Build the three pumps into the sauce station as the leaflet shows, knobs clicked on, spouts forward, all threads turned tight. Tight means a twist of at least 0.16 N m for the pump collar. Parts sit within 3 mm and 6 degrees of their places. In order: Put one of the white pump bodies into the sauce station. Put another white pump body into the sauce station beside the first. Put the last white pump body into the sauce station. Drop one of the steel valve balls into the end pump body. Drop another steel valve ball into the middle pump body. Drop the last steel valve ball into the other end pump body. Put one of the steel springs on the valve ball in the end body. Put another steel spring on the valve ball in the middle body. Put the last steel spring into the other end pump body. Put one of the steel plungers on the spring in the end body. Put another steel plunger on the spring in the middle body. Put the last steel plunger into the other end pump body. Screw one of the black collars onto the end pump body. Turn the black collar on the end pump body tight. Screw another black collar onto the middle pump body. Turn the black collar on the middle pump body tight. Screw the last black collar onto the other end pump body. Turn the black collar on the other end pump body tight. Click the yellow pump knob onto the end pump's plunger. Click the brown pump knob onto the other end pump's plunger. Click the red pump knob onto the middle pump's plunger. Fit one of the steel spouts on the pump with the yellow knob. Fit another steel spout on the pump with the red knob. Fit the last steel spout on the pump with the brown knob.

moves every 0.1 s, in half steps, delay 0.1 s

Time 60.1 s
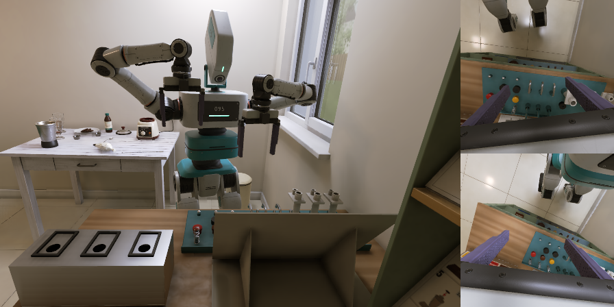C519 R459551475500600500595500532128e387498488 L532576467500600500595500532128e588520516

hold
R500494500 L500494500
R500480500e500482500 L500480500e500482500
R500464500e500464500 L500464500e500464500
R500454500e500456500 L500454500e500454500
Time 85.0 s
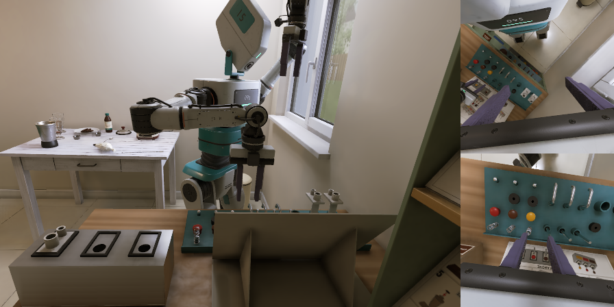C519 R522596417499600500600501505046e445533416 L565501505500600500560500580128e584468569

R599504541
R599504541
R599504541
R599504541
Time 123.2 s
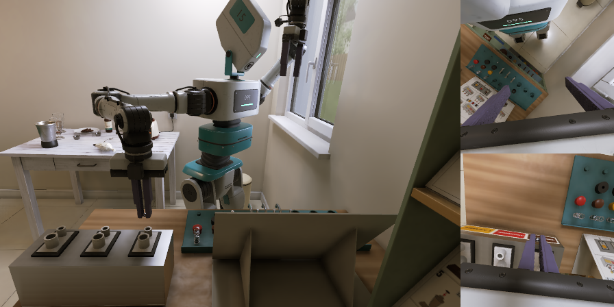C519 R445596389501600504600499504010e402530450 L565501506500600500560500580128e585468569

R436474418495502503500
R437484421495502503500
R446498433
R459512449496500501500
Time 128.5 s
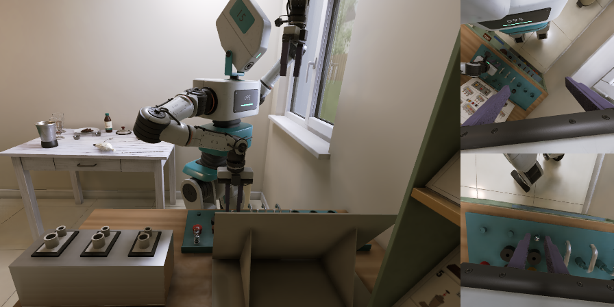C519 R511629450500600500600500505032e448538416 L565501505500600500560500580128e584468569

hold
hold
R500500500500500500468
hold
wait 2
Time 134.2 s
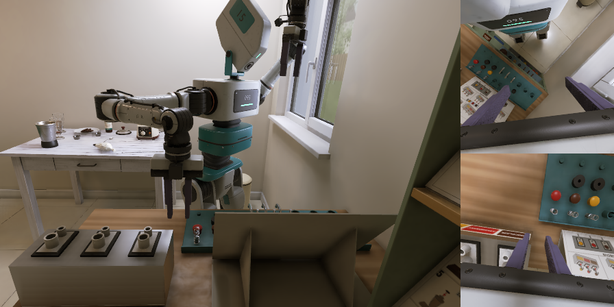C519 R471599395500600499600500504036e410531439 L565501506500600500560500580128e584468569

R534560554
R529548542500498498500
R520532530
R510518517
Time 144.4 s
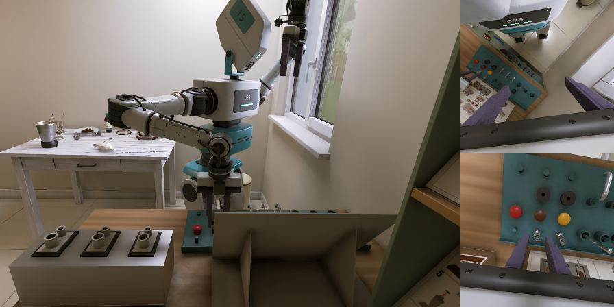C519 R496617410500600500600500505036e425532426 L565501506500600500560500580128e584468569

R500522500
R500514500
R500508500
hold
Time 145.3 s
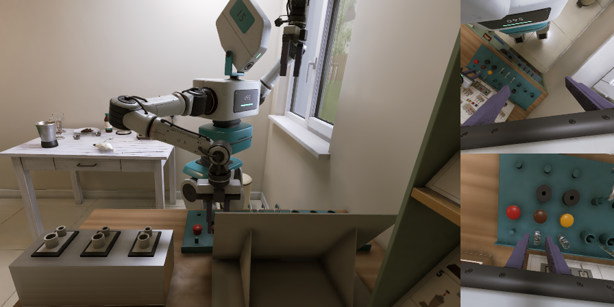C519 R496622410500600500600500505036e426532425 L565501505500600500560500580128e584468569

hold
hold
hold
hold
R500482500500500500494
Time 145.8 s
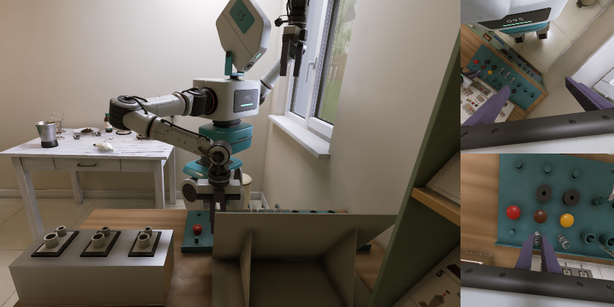C519 R496622410500600500600500505016e426532425 L565501505500600500560500580128e584468569

R498464500
R491446496
R481436487
R459434473
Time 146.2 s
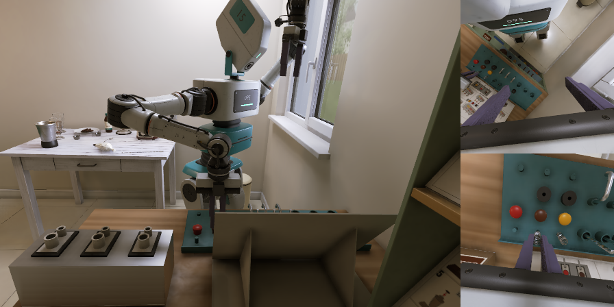C519 R496615410500600500600500505016e424531427 L565501505500600500560500580128e584468569

R439438462
R428442458
R427442455e463502532
R429442456e468506529
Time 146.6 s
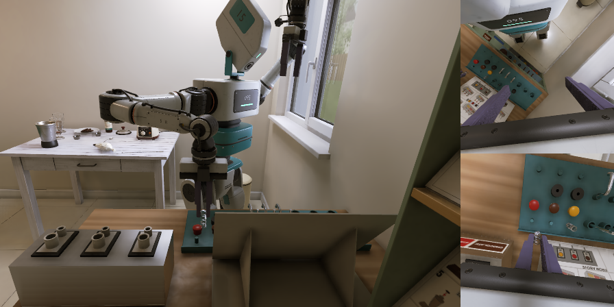C519 R484601403501600500600499505016e415529434 L565501505500600500560500580128e584468569

R429442456e478504523
R425446455500502502500e483502519
R423450452
R420458449
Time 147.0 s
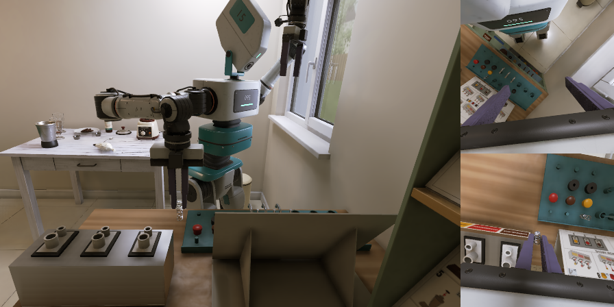C519 R468589393501600501600499505016e410530440 L565501506500600500560500580128e584468569

R418468449
R414482448
R412492446500502502500
R412498446
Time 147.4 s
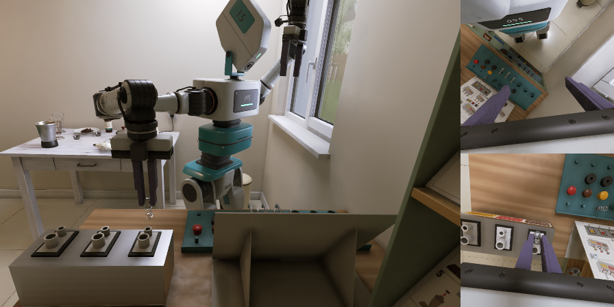C519 R450582382501600501600499505016e408530442 L565501506500600500560500580128e584468569

R418502449500500502500
R432504457e509502488
R447504464e509506488
R467502475
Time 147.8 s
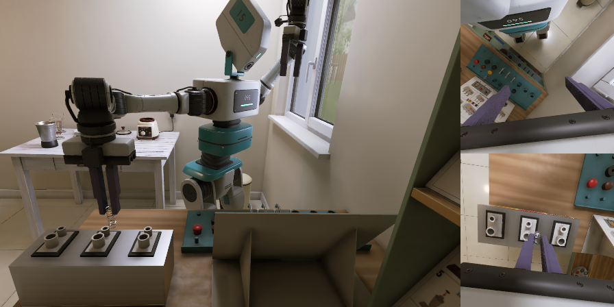C519 R432582371501600502600499504016e409529440 L565501505500600500560500580128e584468569

R481502487
R491502494
hold
R500500498
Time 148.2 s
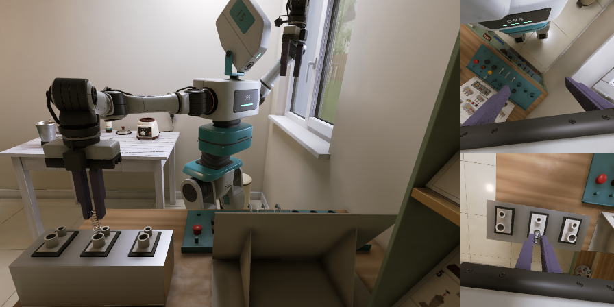C519 R427582368500600501600500504016e410530439 L565501506500600500560500580128e584468569

hold
R500502500
R500510500
R498518500502502499500
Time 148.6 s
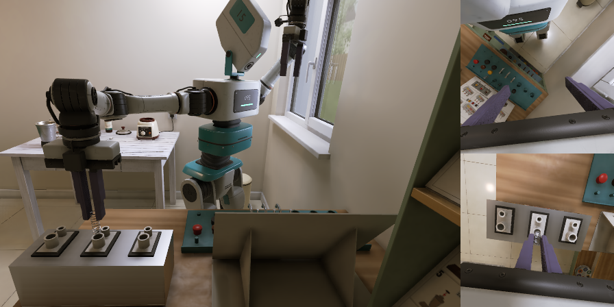C519 R427582367500600501600500504016e411530438 L565501506500600500560500580128e584468569

R498522500
R500526500500500500500
R502534500
R500540500
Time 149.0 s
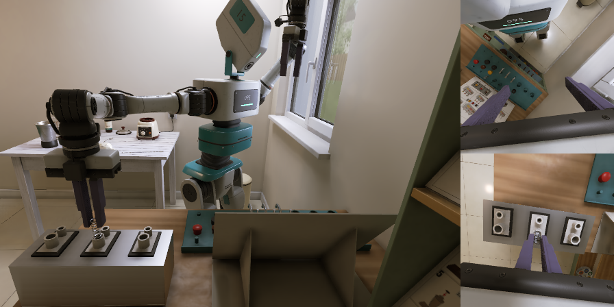C519 R427588367500600502600500503016e410530439 L565501505500600500560500580128e584468569

R500536500
R500524500
R500512500
hold
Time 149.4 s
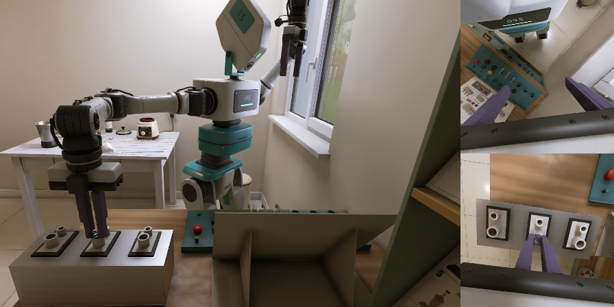C519 R427594367500600502600500504016e410530439 L565501505500600500560500580128e584468569

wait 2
R500498500500500500520
hold
R500500500
hold
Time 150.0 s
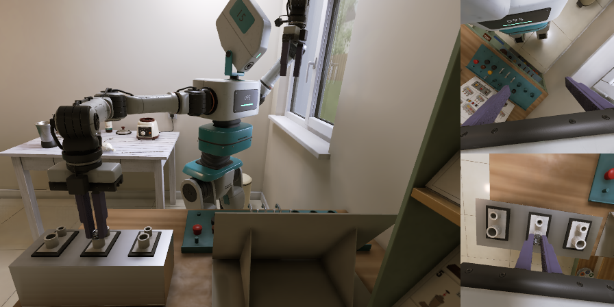C519 R427594367500600502600500504016e410530439 L565501505500600500560500580128e584468569

hold
hold
hold
hold
R505486503
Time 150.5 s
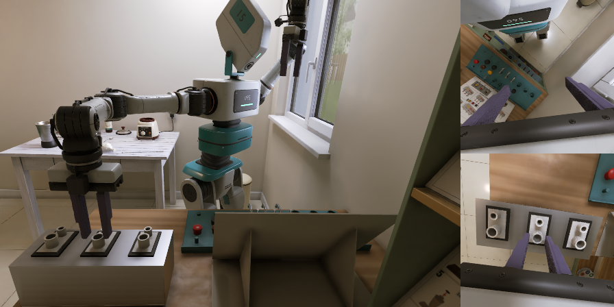C519 R427595367500600502600500504036e410530439 L565501505500600500560500580128e584468569

R518474511
R546478524
R571490536
R587498542
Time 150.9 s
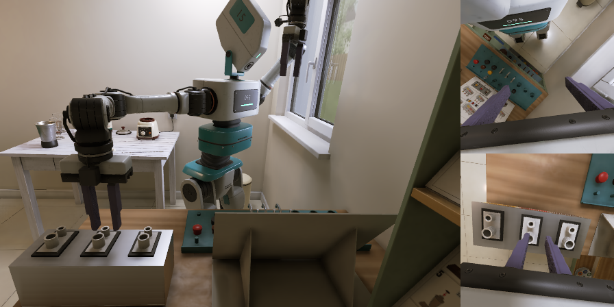C519 R434591371500600501600500504036e409530440 L565501506500600500560500580128e584468569

R592500545e498504500
R593504548500498498500e503506495
R595508548e509504490
R593516548e514500483
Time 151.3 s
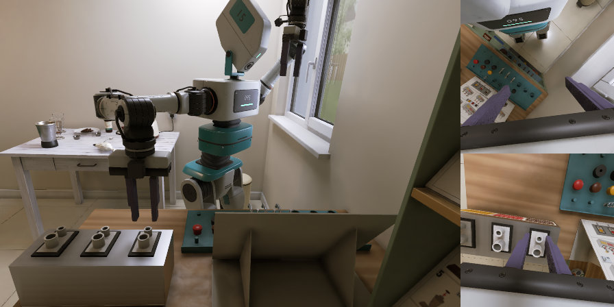C519 R454591381500600501600500504036e409530441 L565501505500600500560500580128e584468569

R591524547e520498478
R589532547500500500500e523500475
R588536544
R586538544
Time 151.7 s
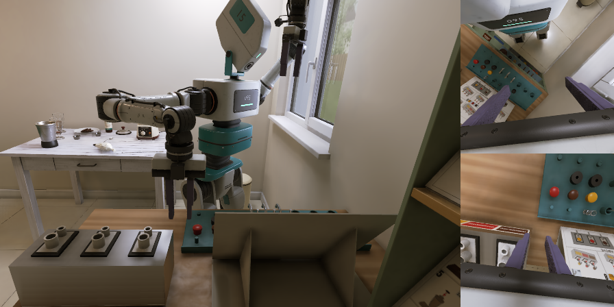C519 R474597391499600500600501504036e413530436 L565501506500600500560500580128e584468569

R586540544500498498500
R588540544
R586540544
R584540543
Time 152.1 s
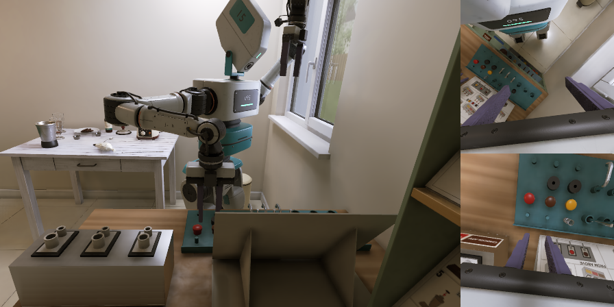C519 R493605401499600500600501505036e422531428 L565501505500600500560500580128e584468569

R583538541
R568532533
R553524527
R535516519e528502486
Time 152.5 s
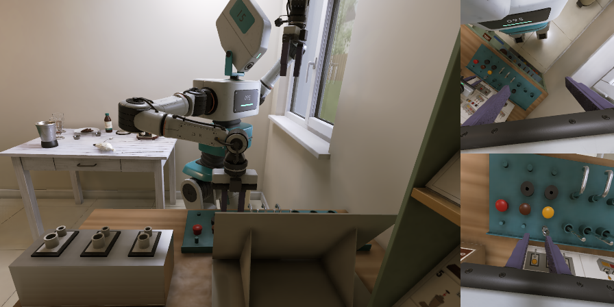C519 R509613409499600501600501505036e435533420 L565501505500600500560500580128e584468569

R520508509e518496492
R510502502
hold
hold
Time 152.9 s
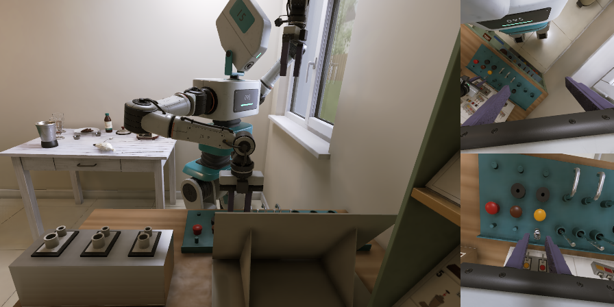C519 R513615411500600501600500505036e439533418 L565501505500600500560500580128e584468569

R500500500
R500502500
R500510500
R500522500498500500500
R500528500
R498528501
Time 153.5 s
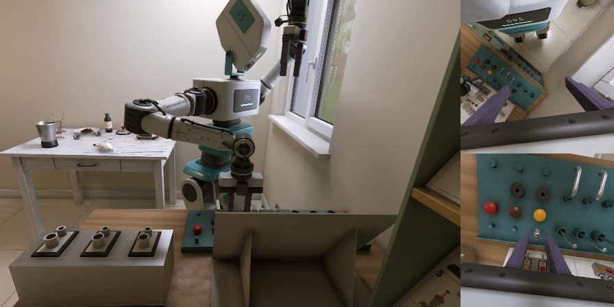C519 R513617411500600500600500505036e440534418 L565501506500600500560500580128e584468569

R500522500
R500516500
hold
hold
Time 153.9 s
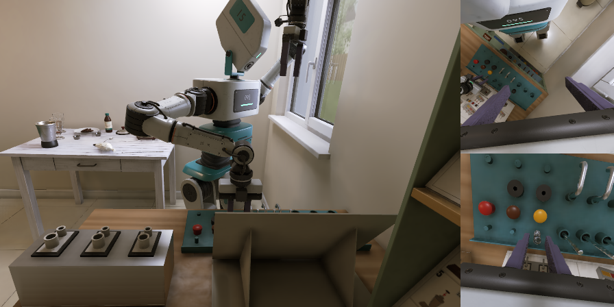C519 R513622411500600500600500505036e440535418 L565501505500600500560500580128e584468569

hold
R500500500500500500476
hold
hold
hold
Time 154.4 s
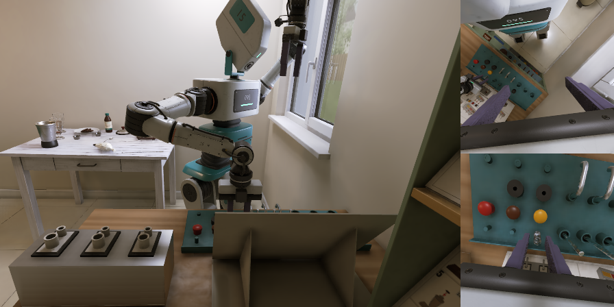C519 R513622411500600500600500505030e440535418 L565501505500600500560500580128e584468569

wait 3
R500500500500500500494
hold
hold
R500482500
R498462500
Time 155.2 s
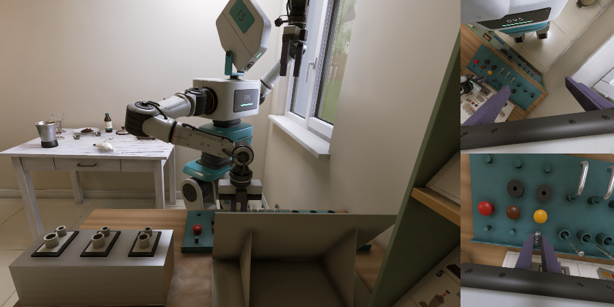C519 R512622411500600500600500505016e440535418 L565501505500600500560500580128e584468569

R489446493
R478438482
R455442466
R435450453
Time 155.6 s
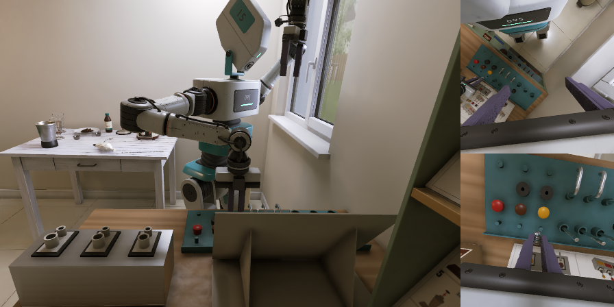C519 R509610408501600500600499505016e436533420 L565501506500600500560500580128e584468569

R425454446
R423454446
R425452446501502502500
R425452445
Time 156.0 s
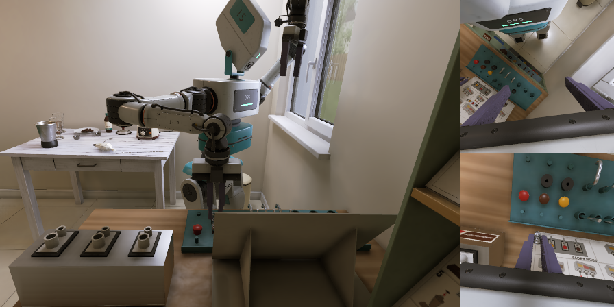C519 R493600397501600500600499505016e425530426 L565501505500600500560500580128e584468569

R425454445
R423456444e475502519
R423456446e480504514
R423458446498502501500e485504509
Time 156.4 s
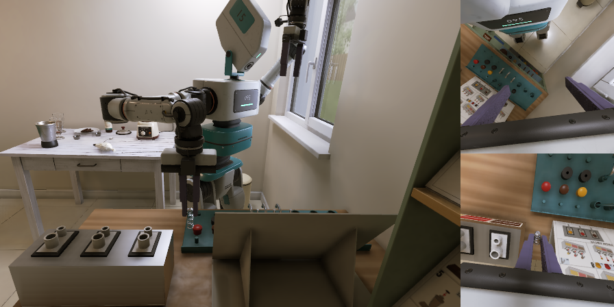C519 R476590385500600501600500504016e418530431 L565501506500600500560500580128e584468569

R423464444e493500504
R425472445e498500500
R435484453e502500499
R449494463
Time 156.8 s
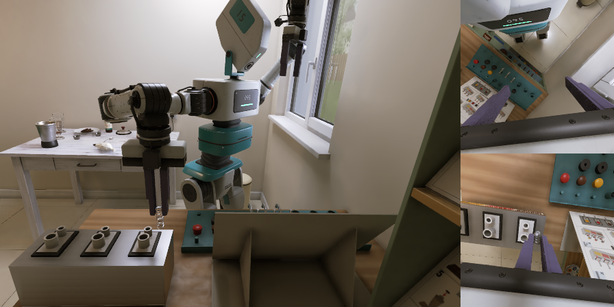C519 R460582373501600500600499504016e416530433 L565501506500600500560500580128e584468569

R467500475
R481502485
R491502494
hold
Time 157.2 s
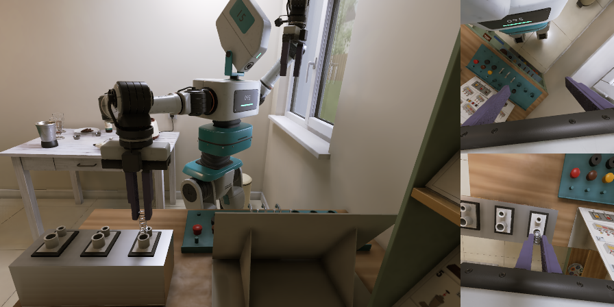C519 R453582368500600500600500504016e417530432 L565501505500600500560500580128e584468569

R500500500
hold
R500502500
R500510500502502500500
R500518500
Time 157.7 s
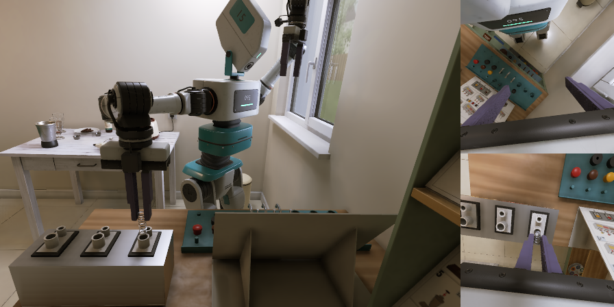C519 R453582368500600500600500503016e417530432 L565501505500600500560500580128e584468569

R500522498502500500500
R500526500
R500534500
R500542500
